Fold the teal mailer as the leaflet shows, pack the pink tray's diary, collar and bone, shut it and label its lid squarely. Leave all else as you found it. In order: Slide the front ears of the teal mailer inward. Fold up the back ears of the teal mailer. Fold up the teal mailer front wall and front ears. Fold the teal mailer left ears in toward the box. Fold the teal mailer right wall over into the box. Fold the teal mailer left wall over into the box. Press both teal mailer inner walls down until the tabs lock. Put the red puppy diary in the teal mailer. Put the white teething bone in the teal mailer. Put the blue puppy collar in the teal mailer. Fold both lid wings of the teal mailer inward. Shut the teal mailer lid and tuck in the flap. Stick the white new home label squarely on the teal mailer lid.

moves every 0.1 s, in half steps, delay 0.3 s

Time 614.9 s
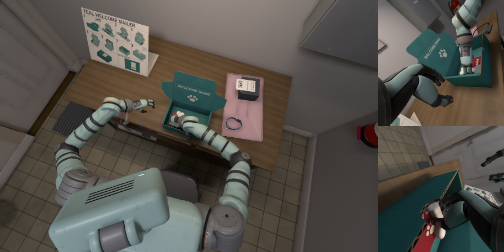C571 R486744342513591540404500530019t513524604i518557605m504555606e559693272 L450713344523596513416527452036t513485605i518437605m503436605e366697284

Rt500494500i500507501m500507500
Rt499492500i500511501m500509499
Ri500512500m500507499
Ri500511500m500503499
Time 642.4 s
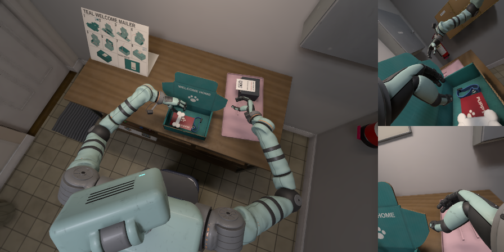C571 R561698346430557543553501585032t512517604i518562605m504562606e596681235 L489714344542589483409541490032t513483605i518438605m503438605e398698304

L448484518479470493500
L451484517480470491500
L451484517480470491500
L448484518479472493500
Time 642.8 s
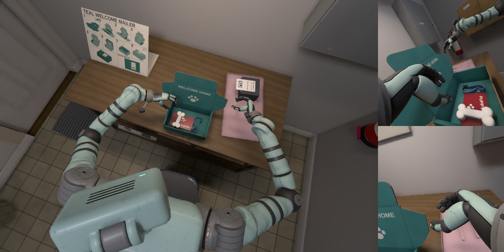C571 R561698346430557543553501585032t512517604i518562605m504562606e596681235 L479710348551584480417542464032t513483605i518438605m503438605e388698300

L448484518479472493500
L450484519479470493500
L451484517479470493500
L452484518479470493500
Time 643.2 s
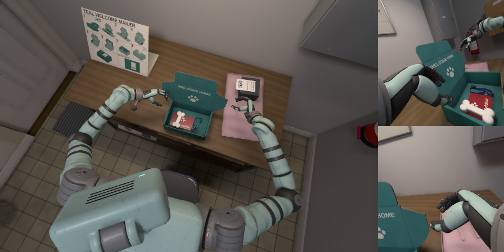C571 R561698346430557543553501585032t512517604i518562605m504562606e596681235 L468707353560577479430539440032t513483605i518438605m503438605e379697295

L460484521479470493500e479492488
L471484526479470493500
L481486533479472493500
L492486538479472493500
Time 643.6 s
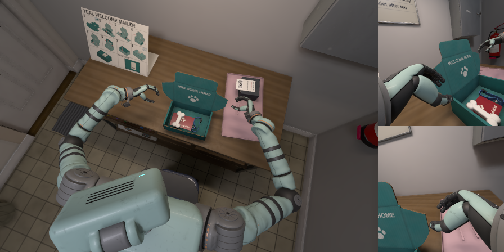C571 R561698346430557543553501585032t512517604i518562605m504562606e596681235 L457704358569570482448530420032t513483605i518438605m503438605e371694291

L501486542481470494500
L506486544481470494500
L509484548479470493500
L510484546479468493500
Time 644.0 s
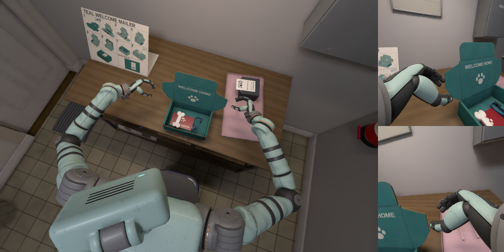C571 R561698346431557543553501585032t512517604i518562605m504562606e596681235 L454701366576564487469518407032t513483605i518438605m503438605e369692292

L508486541481470494500
L505490524489482495500
L501494507
hold
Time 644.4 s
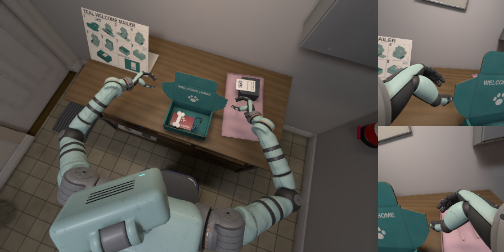C571 R561698346431557543553501585032t512517604i518562605m504562606e596681235 L456698377581558495492503400032t513483605i518438605m503438605e373689298

hold
R478512514503506499500t500503500i500497500m500497500 L525512494501496503500t500497500i500502500m500503500
R458526530503510499500t501505499m500498499 L551526490501490503500t500495499m500501500
R452520529500508500500t500502500i500498500m500498500 L557520486499490502500t501489498i499505499m500503499
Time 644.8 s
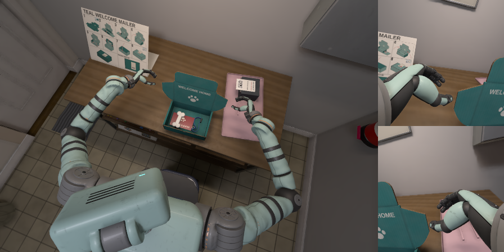C571 R561698346431557543553501585032t512517604i518562605m504562606e596681235 L457698379582557498497500400032t513483605i518438605m503438605e375689300

R452508520500506500500t501506499i500496499m500498499 L553510484500494500500t500498500i499500500m500501500
R450500513501506498500t501511498i500493498m500496499 L550502481500496500500t500494499i500504500m500503500
R453498507500506500500t500501500i500498500m500499500 L544500480500494500500t499502501i500500501m500501501
R469496497500504500500t500504499i500496500m500498500 L524498480500494500500t500498500i500504500m500505500
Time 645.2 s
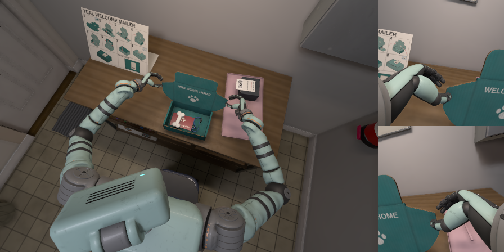C571 R552702352433557547558500582026t513520604i518559605m504559605e590688240 L467702377582558502503500400023t513476604i518442605m503440605e381693300

R484496486500504500500t499499501i500499501m500497501 L506496481500496500500t500499501i500504500m500505500
R492496483500506500500i500497500m500496500 L497496483500496500500t500497500i500505500m500506500
R494496484500506500500t500501501i500497500m500496500 L495496482500494500500t500497500i500504500m500505500
R495494482500506500500t500502501i500496500m500495500 L495494482500494500500t500496500i500505500m500505500
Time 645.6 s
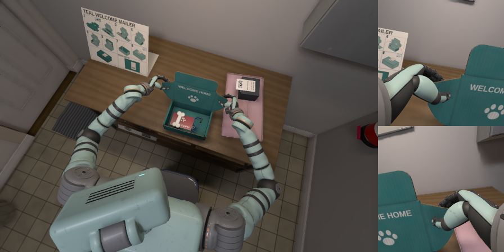C571 R545703353435558550561500579017t513526603i518554605m504557605e585694244 L474703374581558505507500400020t513476604i518443605m503444605e387698300

R495494482500506500500t500503500i500496500 L495494482500494500500i500505500m500506500
R495496482500506500500t500504500i500496500m500495500 L495494482500494500500t500496500i500505500m500506500
R492496483502506501500t500505500i500496500m500495500 L497496481500492500500t500496500i500505500m500500499
R486496476500516500500i500496500m500495500 L499498473500484500500t500496500i500505500m500498499
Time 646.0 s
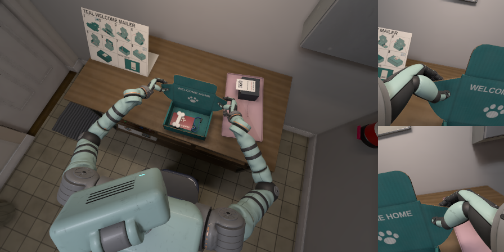C571 R543702349438558553565500576012t513527604i518551605m504552605e584696242 L473702371581558509511500401010t513472604i518449605m503449606e387700297

R482498472500528500500t500504500i500496500m500495500 L499498467502474501500t500496500i500505500
R479498473500534500500t500499500i500495500m500500499e450546500 L502498466502466501500t500497499i500503499m500503500
R477498477500534500500t500502500i500498500m500498499e443544505 L506498468500464500500t501490496i499508496m500506499
R476500480500534500500t501509496i499494497m500495497e434544510 L509500471500466500500t502483492i499513493m500509497
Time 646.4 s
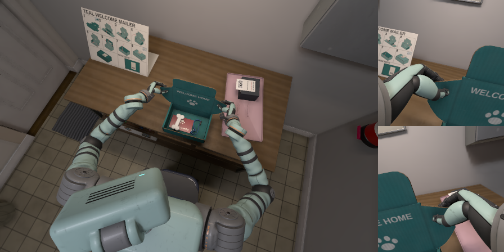C571 R542702345443558559572500570003t513531605i518546605m504548606e581700239 L473702366580558517521500402004t513468605i518454606m503451605e388704294

R473500481500536500500t503517493i499490495m500492497e426542513 L512502473500466500500t503483492
R472502485500536500500t504519492i499488494m500490496 L517502472500466500500t504485493m501510495
R470502489500534500500t504516494m501489495 L521502472500466500500t504487494
R467502492500534500500t504514494m501488494 L525504474501466498500t504489495i498513494m501511495e569518478
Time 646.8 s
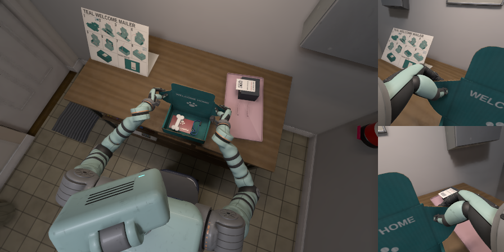C571 R538702341460557572587500549000t511534604i518545605m503548606e569710239 L473702361572558538546500411000t511464603i518455605m503451606e398713286

R465504495500534500500t503514494m501490496 L528504477501466498500i498514494e560508489
R465504500500532500500 L528504482500468500500t502488495m500507497e564504489
R466504502500530500500 L524504486500470500500e566500484
R474504504500518500500 L517504490500482500500t500485494i499514494m500503499
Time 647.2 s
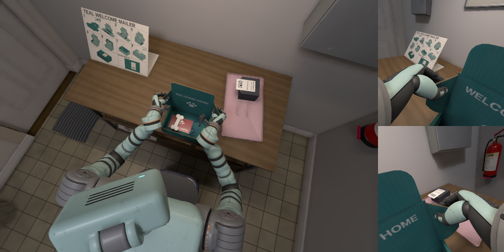C571 R534702338481557580597500523000t512537603i519546605m503548606e552718242 L475702356560557556568500427000t514464603i518454605m504454604e412719279

Rm501493497
hold
R494504504499498502500t500516492m500496498 Lt497486494
hold
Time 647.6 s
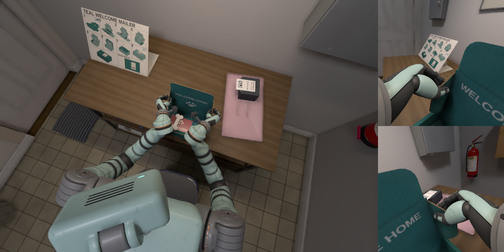C571 R531702338497557582600499505000t514536603i519547606m503546605e538719246 L477703354548557567581501441000t516465603i520452606m503455604e423719276

R493508497 L507504490
R486520476502498501500 L501516472
R482532461507498499500 L497530457507504499500
R483544460513496495500t501515493m501493497e532516444 L494540454515504496500e440518467
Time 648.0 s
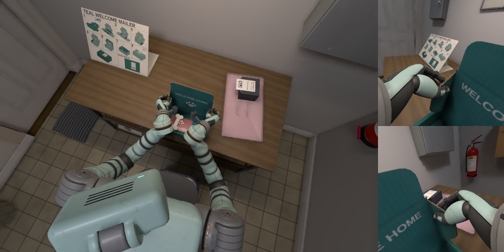C571 R530703337497557582600499504000t514536603i519548606m503546605e537719246 L477703354548557567581501441000t517465603i521452606m503455604e424719276

R485552465520496494500e545510443 L496548459520504494500t496486494i495516493e430514471
R490556469523498493500e534510439 L498552466525504494500
R491564472525498494500e514510434 L498558471525504494500t498485493i495514494m501504498e446508459
R491560476527498493500e493510431 L494556473526504492500e463510446
